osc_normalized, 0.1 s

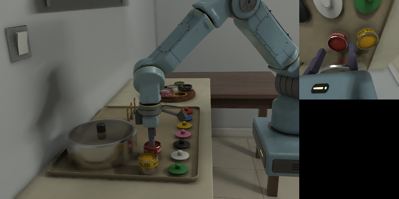R 524 310 71, 0 1 -100, -12 99 1, 63. Base. Camera 369 1107 457, 18 -94 -30, -98 -18 -5

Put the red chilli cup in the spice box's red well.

[0.000, -0.001, -0.025, 0.000, 0.000, 0.000, -0.75, 0.000, 0.000, 0.000]
